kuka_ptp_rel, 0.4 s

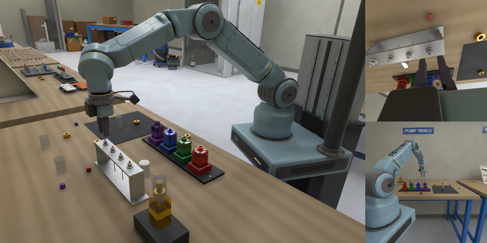R joints -8 49 5 66 -27 78 -33, 687 120 127, -1 -1 -100, 42 -91 1, 21. Torso joints 518. Base. Camera 637 818 448, -23 -89 -40, -97 24 2

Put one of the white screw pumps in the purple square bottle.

PTP_REL {A1 -0.08, A2 0.77, A3 -0.03, A4 -0.78, A5 -0.03, A6 0.03, A7 0.00}
